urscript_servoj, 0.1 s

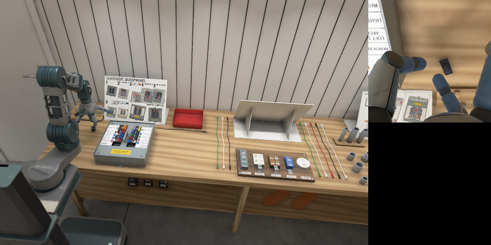R joints 17 -20 7 130 2 41 -43, 514 -46 915, 3 -2 -100, 72 69 0, 22, tips 0 -21 157, 122 0 140, 0 20 156, -122 0 140. Torso joints 595. Base. Camera -635 -696 1939, 76 6 -65, 9 -100 1
servoj([0.3021, -0.3418, 0.1247, 2.2717, 0.0298, 0.7192, -0.7452])
rq_move(220)
set_thumb([0.000, -0.021, 0.157])
set_index([0.122, 0.000, 0.140])
set_middle([0.000, 0.020, 0.156])
set_ring([-0.122, 0.000, 0.140])
set_torso([0.595])
set_base([0.000, 0.000, 0.0000])

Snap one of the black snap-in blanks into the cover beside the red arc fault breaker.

servoj([0.2429, -0.3117, 0.1745, 2.2034, 0.0459, 0.7367, -0.6054])
rq_move(189)
set_thumb([0.000, -0.030, 0.157])
set_index([0.124, 0.000, 0.138])
set_middle([0.000, 0.030, 0.157])
set_ring([-0.124, 0.000, 0.138])
set_base([0.000, 0.000, 0.0001])
